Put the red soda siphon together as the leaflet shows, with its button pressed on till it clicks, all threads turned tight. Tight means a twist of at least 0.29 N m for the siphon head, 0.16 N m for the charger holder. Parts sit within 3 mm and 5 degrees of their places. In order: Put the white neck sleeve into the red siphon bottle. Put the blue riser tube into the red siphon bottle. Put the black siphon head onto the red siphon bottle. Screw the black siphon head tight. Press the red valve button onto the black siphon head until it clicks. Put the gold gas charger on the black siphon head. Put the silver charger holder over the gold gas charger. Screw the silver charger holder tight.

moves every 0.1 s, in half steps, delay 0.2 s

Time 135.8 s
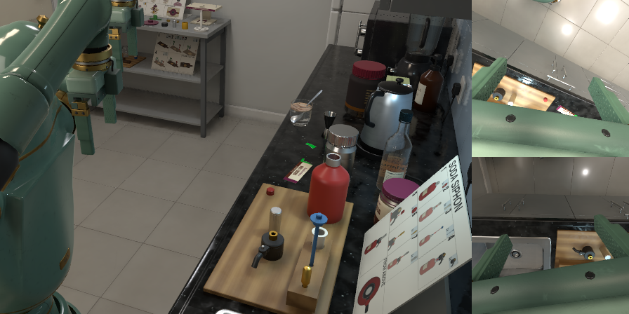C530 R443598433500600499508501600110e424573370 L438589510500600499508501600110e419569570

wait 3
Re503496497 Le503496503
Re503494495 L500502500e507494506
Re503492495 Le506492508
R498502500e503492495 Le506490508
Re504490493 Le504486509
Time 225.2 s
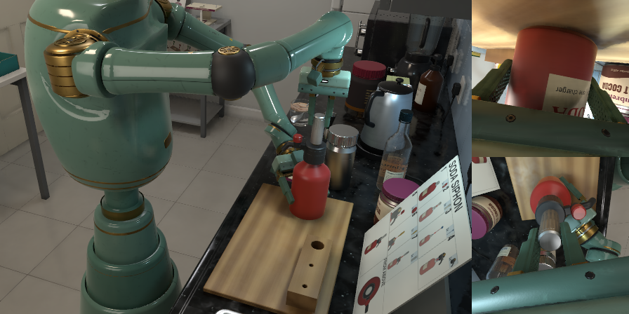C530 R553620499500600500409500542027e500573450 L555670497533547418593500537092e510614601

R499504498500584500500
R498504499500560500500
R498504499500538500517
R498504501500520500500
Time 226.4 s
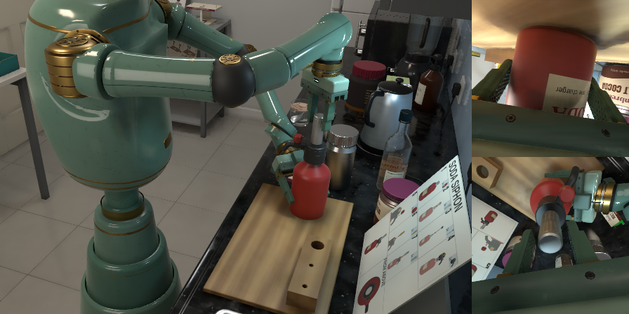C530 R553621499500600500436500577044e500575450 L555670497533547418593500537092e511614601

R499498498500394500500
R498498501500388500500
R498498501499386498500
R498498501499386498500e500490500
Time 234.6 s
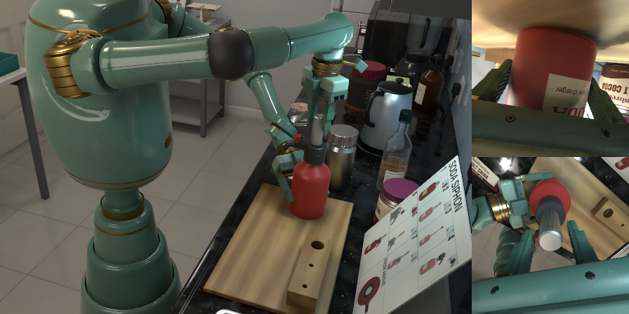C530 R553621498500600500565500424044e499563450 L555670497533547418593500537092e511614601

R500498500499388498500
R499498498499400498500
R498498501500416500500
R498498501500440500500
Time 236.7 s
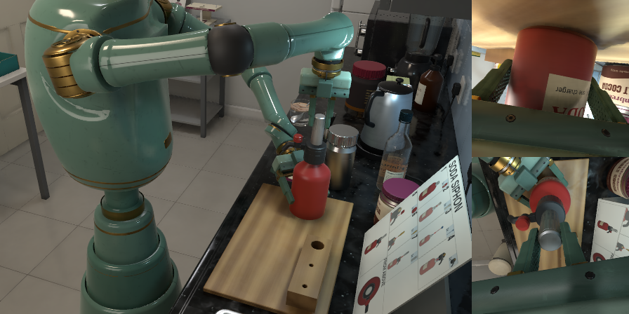C530 R553621498500600500593500464027e498561451 L555670497533547418593500537092e511614601

R498498501500612500500
R498498501500614500500
R498498501500616500500
R498498499500612500500
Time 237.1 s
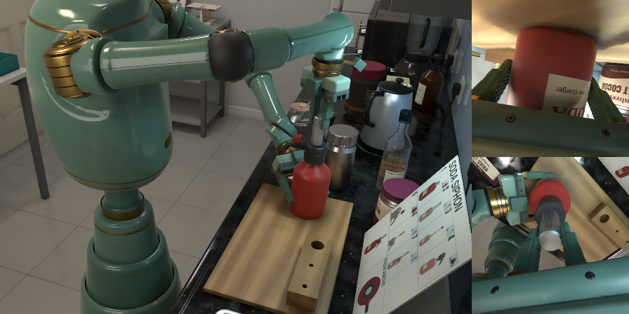C530 R553621498500600500537500407027e499564450 L555670497533547418593500537092e511614601

R498498499500614500500
R498500501500612500500
R498500501500614500500 L498498501500500500500
R498500501500614500500
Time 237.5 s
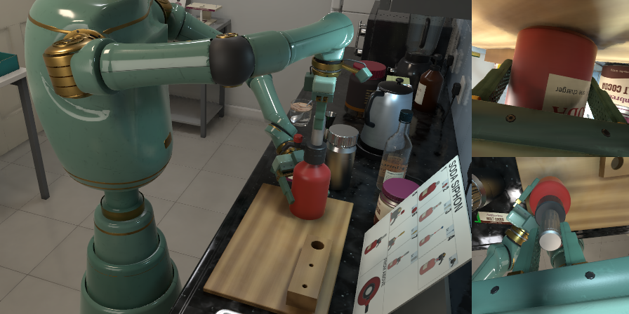C530 R553621498500600500457500410027e499566450 L555670497533547418593500537092e511614601

R498500501500614500500e501520498
R498500501500614500500
R498500501500614500500
R498500501500616500500
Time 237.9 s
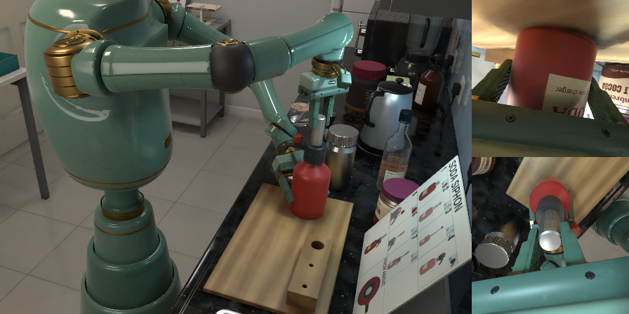C530 R553621499500600500402500480027e500569450 L555670497533547418593500537092e511614601

R498500499500616500500
R498500499500614500500
R498500499500604500500
R498500501500592500500
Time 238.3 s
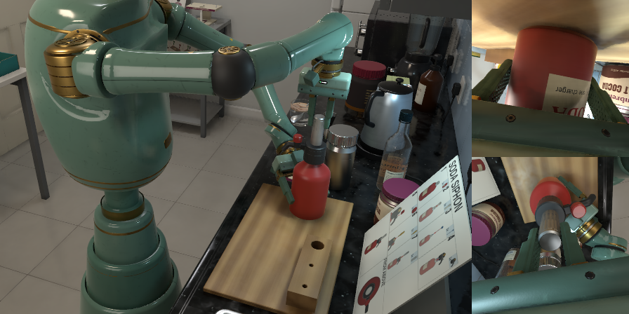C530 R553621498500600500414500550027e500572450 L555670497533547418593500537092e511614601

R500500500500572500500
R500500500500548500500
R498500501499526498517
R498500501499510498500
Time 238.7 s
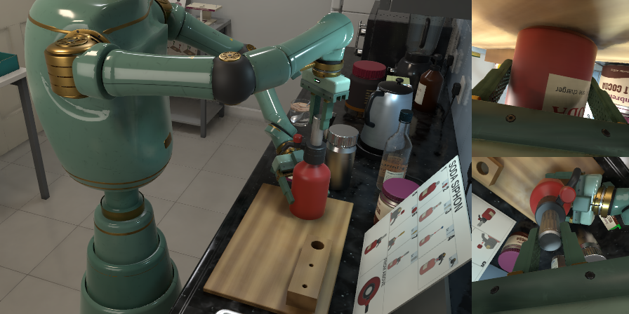C530 R553621498499600500452500587027e500575450 L555670497533547418593500537092e511614601

hold
hold
R498498501500494500500
R498498501500484500500
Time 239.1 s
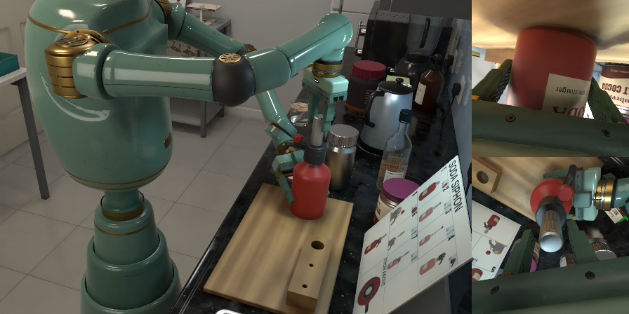C530 R553621498500600500456500590044e500575450 L555670497533547418593500537092e511614601

R498498501500466500500
R498498499500444500500
R498498499500420500500e499494498
R498498501500402500500
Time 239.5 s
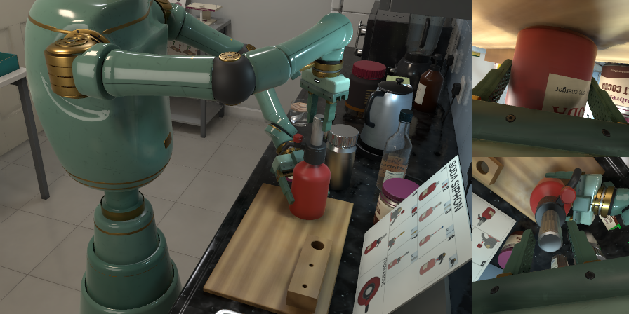C530 R553621498500600500435500576044e500574450 L555670497533547418593500537092e511614601

R498498501500392500500
R500498500499388498500
R500498500499386498500
R498498501499388498500
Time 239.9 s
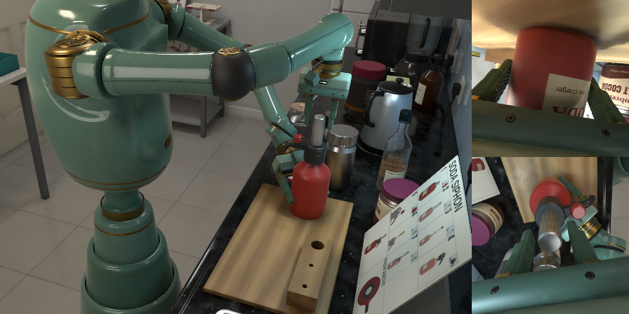C530 R553621498500600500401500511044e500571450 L555670497533547418593500537092e511614601

R498498501500388500500
R498500499500388500500
R500498500500388500500
R498498501499388498500
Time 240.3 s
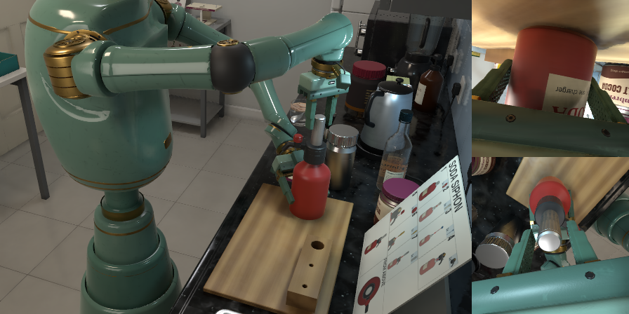C530 R553621498500600500424500435044e499568450 L555670497533547418593500537092e511614601

R498498501499386498500
R498498499500386500500
R500498500500386500500
R500498500499388498500
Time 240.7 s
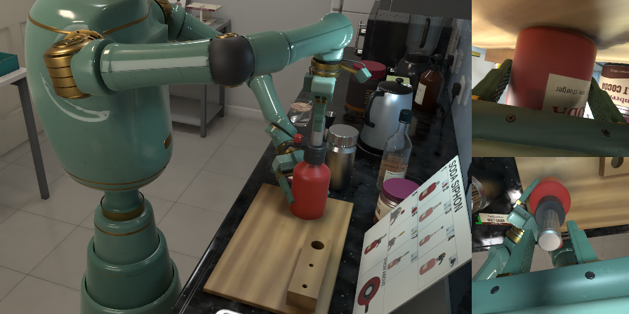C530 R553621498500600500495500400044e499565450 L555670497533547418593500537092e511614601

R498498501499388498500
R498498501500388500500
R498498501500386500500
R498500501500386500500
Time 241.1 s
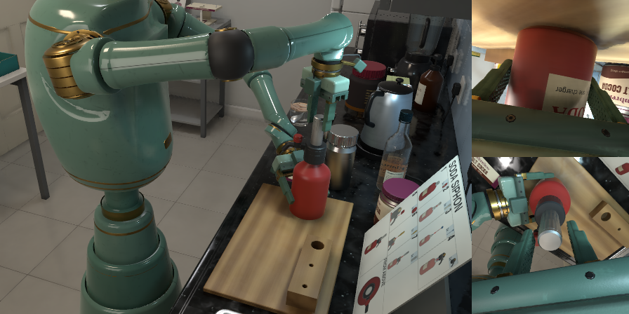C530 R553621498500600500569500428044e499563450 L555670497533547418593500537092e511614601

R498500501499394498500
R499498498499408498500
R498498499500430500500
R498498501500454500500
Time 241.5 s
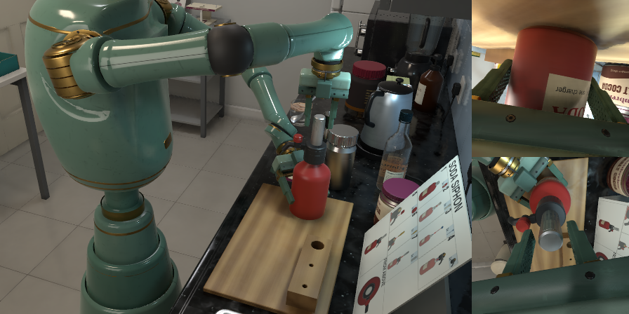C530 R553621498500600500600500495044e498561451 L555670497533547418593500537092e511614601

R498498501500474500500
hold
hold
hold
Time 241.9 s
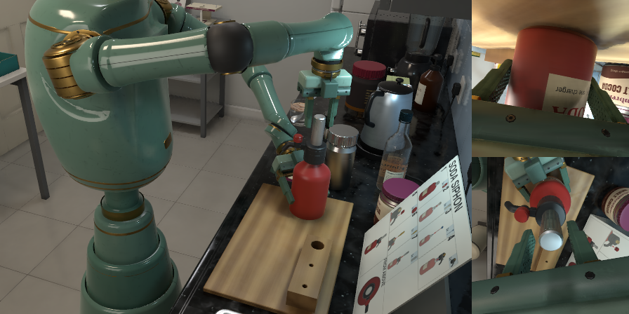C530 R553621498500600500598500519044e498560451 L555670497533547418593500537092e511614601

R500500500500500500460
R500500500500500500460
R498500501500500500467
hold
R498498501500506500500
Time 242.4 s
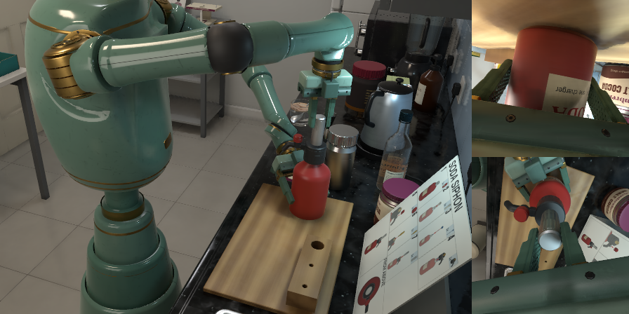C530 R553621498500600500598500519027e498560451 L555670497533547418593500537092e511614601

R498498501500518500500
R498498501500536500500
R498500501500560500500e501512496
R498500501500584500500
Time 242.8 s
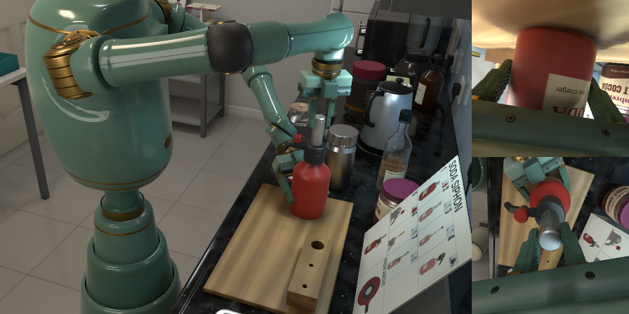C530 R553621498500600500600500510027e498561451 L555670497532547418593500537092e511614601

R498500499500604500500
R498500501500614500500
R498500501500616500500
R498500501500620500500
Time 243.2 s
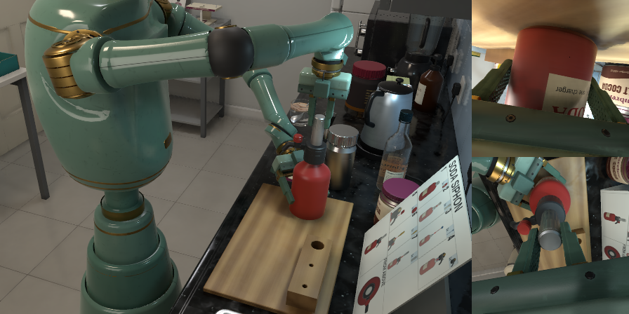C530 R553621498500600500586500448027e499563450 L555670497532547418593500537092e511614601

R498500499502620499500
R498500499502620499500
R500500500500618500500
R500500500500618500500
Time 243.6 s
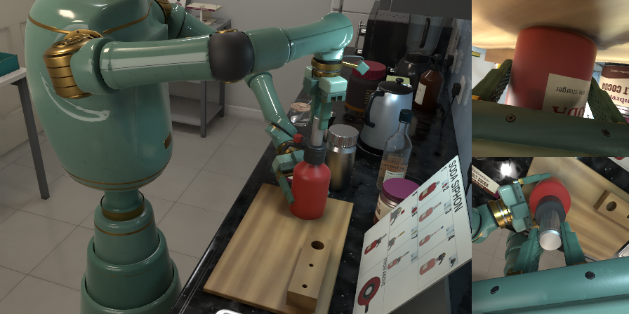C530 R553621498500600500505500400027e499565450 L555670497533547418593500537092e511614601

R500500500500618500500e502518499
R498500501500618500500
R498500501500620500500
R498500501500618500500
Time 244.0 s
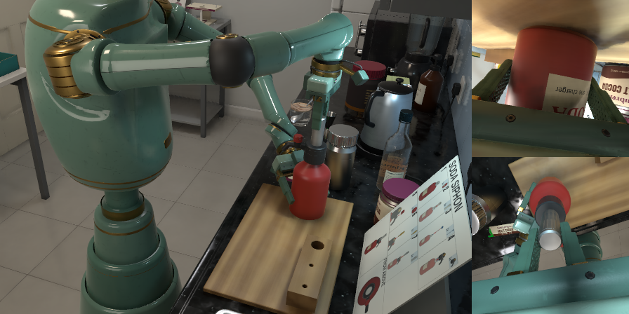C530 R553621498500600500436500423027e499568450 L555670497532547418593500537092e511613601

R498500501500618500500
R498500499502618499500
R498500501502618499500
R498500501500612500500
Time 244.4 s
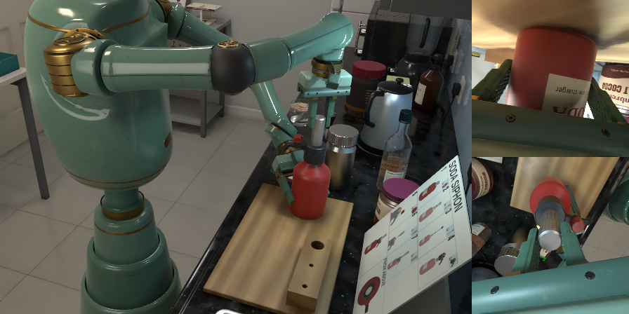C530 R553621499500600500400500498027e500570450 L555670497533547418593500537092e510614601

R500500500500596500500e502522501
R498500501500574500500
R498500499500550500500
R498500501500532500500
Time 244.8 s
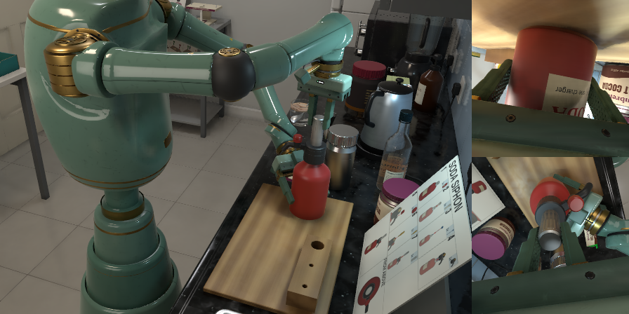C530 R553621499500600500426500567027e500574450 L555670497532547418593500537092e511614601

R498500501499522498500
R498500501500520500500
R499500498500518500500
R500500500500514500500
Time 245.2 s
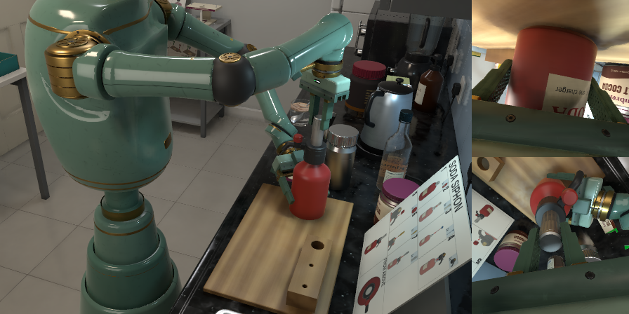C530 R553621499500600500443500582027e500575450 L555670497532547418593500537092e511614601

R498500501500512500500
R498500501500510500500
hold
hold
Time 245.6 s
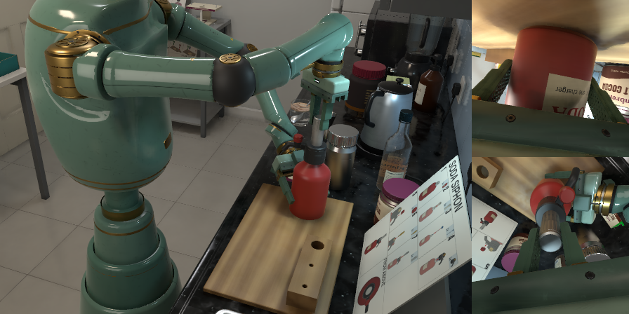C530 R553621499499600500451500587027e500575450 L555670497532547418593500537092e511614601

hold
R498500501499504498500
R500498500499508498500
R499498498500510500500
R499498498500508500500 L500496500
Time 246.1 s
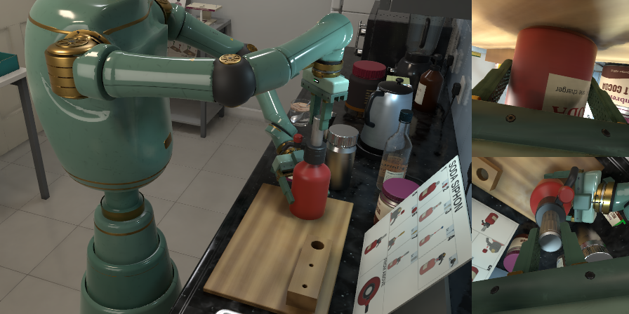C530 R553621499500600500452500588027e500576450 L555670497532547418593500536092e511613601

hold
hold
R498500501499502498533 L500498500499498498518
hold
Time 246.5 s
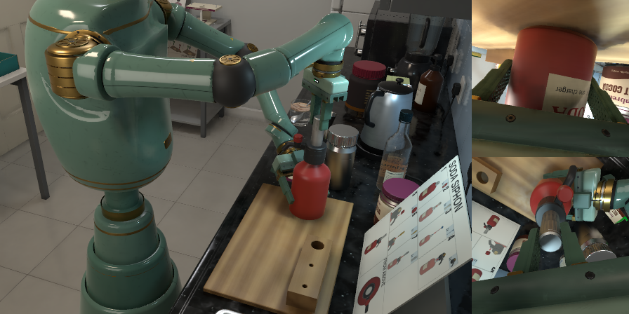C530 R553621498499600500456500590027e500576450 L555670497532547418593501536092e511613601

hold
R500498500500502500500
R500496500 L499500502500500500500
R498486501 L495498512
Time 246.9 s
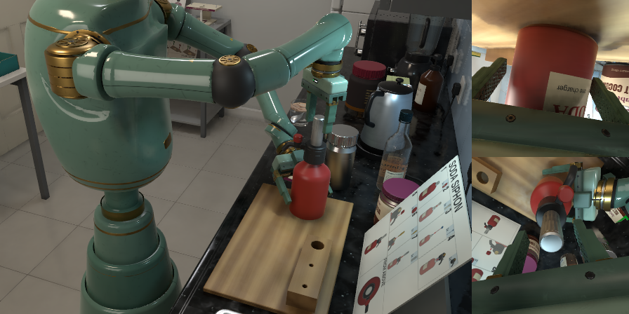C530 R553621498500600500456500590060e500576450 L555670497533547418593500537110e511614601

R496474501 L490492523
R496448501500498500500 L481484546
R489430497500496500500 L472476567
R465436486500484500500 L468468583
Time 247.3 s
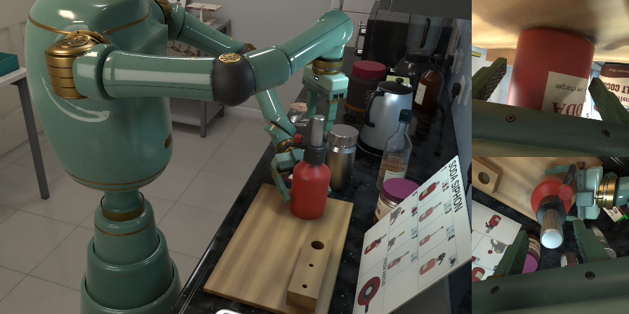C530 R553617498500600500457500590060e500572450 L554669500532547418593500537110e510613607

R441454472500472500500 L465458588
R428474463500466500500 L468448577
R423488460501464502500 L473448563
R426494463499464502500 L481460544
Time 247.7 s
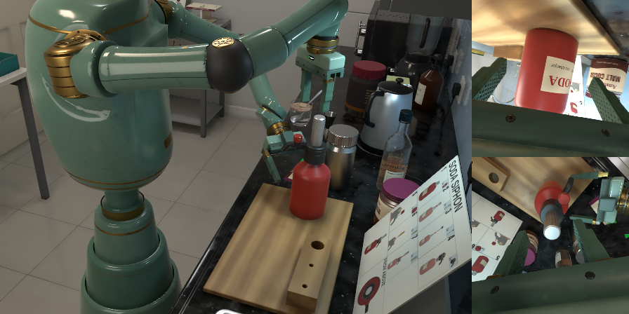C530 R545606495501600500445500583060e496566440 L548662517533547418593499537110e504608626

R431496466499466502500 L487474528499500502500
R448496474501476502500 L493486512
R464498482501484502500 L499494502
R483498490
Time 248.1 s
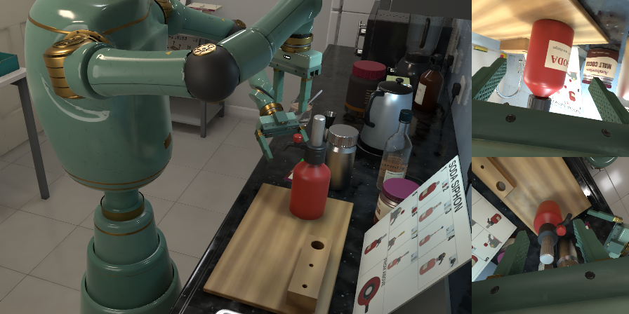C530 R530604487501600500426501567060e490566428 L544654526533547418593500537110e502602633

R493500498
R498500501
hold
hold
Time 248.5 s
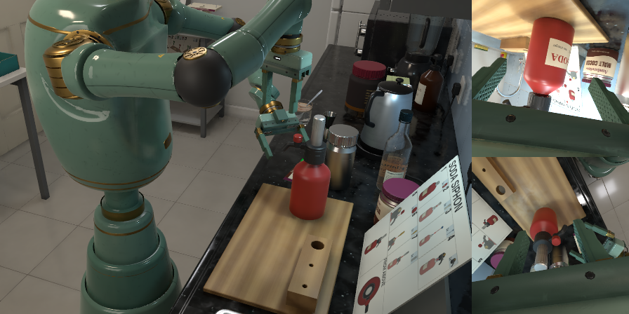C530 R527604485500600500423500564060e489566426 L544654526533547418593500537110e502602633

hold
hold
hold
hold
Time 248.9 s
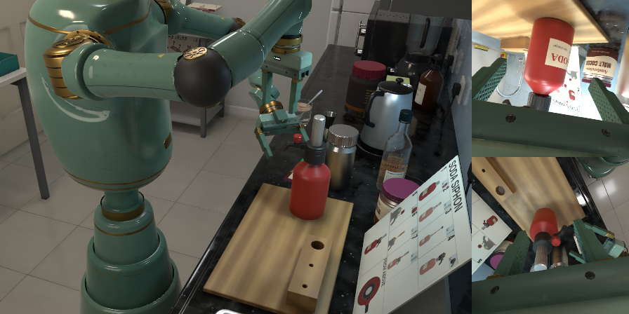C530 R527604485500600500423500564060e489566426 L544654526533547418593500537110e502602633

hold
hold
hold
hold
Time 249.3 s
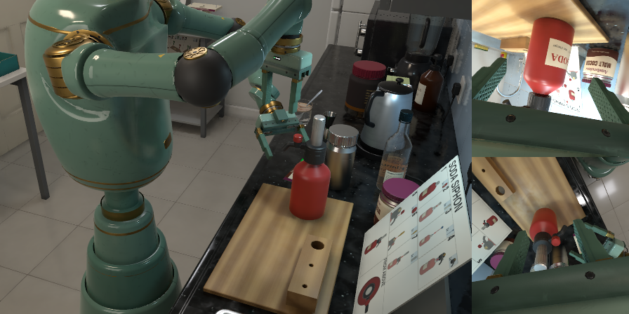C530 R527604485500600500423500564060e489566426 L544654526533547418593500537110e502602633

done
